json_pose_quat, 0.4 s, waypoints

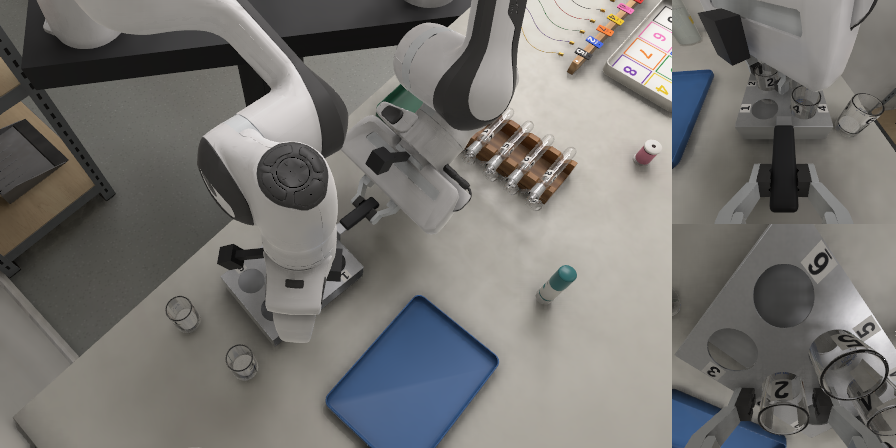R 742 -8 855, 0 -1 -100, -97 24 0, 50. L 646 103 861, 45 -76 -47, -86 -51 0, 20. Camera 1028 -18 1589, -44 9 -89, 17 99 1
{"right": {"position": [0.742, -0.008, 0.855], "rotation": [0.003, 0.618, -0.786, 0.002], "gripper": 0.050}, "left": {"position": [0.646, 0.103, 0.861], "rotation": [0.254, 0.746, -0.425, 0.446], "gripper": 0.020}}

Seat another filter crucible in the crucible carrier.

{"right": {"position": [0.716, -0.010, 0.896], "rotation": [0.000, 0.618, -0.786, -0.001]}, "left": {"gripper": 0.000}}
